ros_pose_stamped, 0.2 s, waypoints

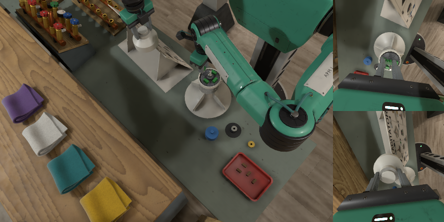R 446 -312 362, -1 1 -100, -100 8 1, 51. L 364 -74 273, 0 0 -100, -99 -15 0, 21. Camera 757 266 1076, -19 -35 -92, -72 68 -11
right_pose: {position: {x: 0.4459, y: -0.3124, z: 0.3624}, orientation: {x: 0.679, y: -0.734, z: -0.006, w: 0.001}}
right_gripper: {position: 0.0512}
left_pose: {position: {x: 0.3639, y: -0.0735, z: 0.2726}, orientation: {x: -0.759, y: 0.651, z: -0.001, w: 0.001}}
left_gripper: {position: 0.0207}

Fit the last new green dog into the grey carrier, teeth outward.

right_pose: {position: {x: 0.4460, y: -0.3123, z: 0.3627}, orientation: {x: 0.680, y: -0.734, z: -0.005, w: 0.002}}
right_gripper: {position: 0.0413}
left_pose: {position: {x: 0.3518, y: -0.0769, z: 0.2483}, orientation: {x: -0.729, y: 0.685, z: 0.004, w: -0.001}}
left_gripper: {position: 0.0002}
